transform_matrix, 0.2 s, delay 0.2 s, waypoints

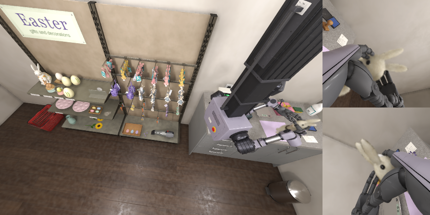R 687 -72 305, 33 94 10, 93 -30 -23, 96, tips 14 -3 125, 30 143 97, 5 154 101, -20 147 96, -44 122 86. L 690 -40 300, -11 -99 9, -96 13 23, 96, tips 15 12 123, 28 -120 114, 5 -127 121, -15 -97 119, -42 -114 94. Base. Camera -618 -439 1194, 13 59 -80, 99 -15 5
right matrix: 0.188 0.926 0.326 0.687 -0.171 -0.297 0.940 -0.072 0.967 -0.233 0.102 0.305; gripper: 0.096; thumb: 0.014 -0.003 0.125; index: 0.030 0.143 0.097; middle: 0.005 0.154 0.101; ring: -0.020 0.147 0.096; little: -0.044 0.122 0.086
left matrix: 0.240 -0.964 -0.114 0.690 0.059 0.132 -0.990 -0.040 0.969 0.231 0.088 0.300; gripper: 0.096; thumb: 0.015 0.012 0.123; index: 0.028 -0.120 0.114; middle: 0.005 -0.127 0.121; ring: -0.015 -0.097 0.119; little: -0.042 -0.114 0.094
base: 0.000 0.000 0.000

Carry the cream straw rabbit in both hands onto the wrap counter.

right matrix: 0.187 0.926 0.328 0.686 -0.170 -0.298 0.939 -0.071 0.967 -0.232 0.102 0.305; index: 0.031 0.143 0.098; middle: 0.005 0.154 0.102; ring: -0.020 0.145 0.098; little: -0.045 0.121 0.086
left matrix: 0.241 -0.962 -0.128 0.688 0.066 0.148 -0.987 -0.042 0.968 0.229 0.099 0.299; index: 0.027 -0.119 0.115; middle: 0.005 -0.123 0.123; ring: -0.014 -0.086 0.125
base: -0.002 0.000 0.000
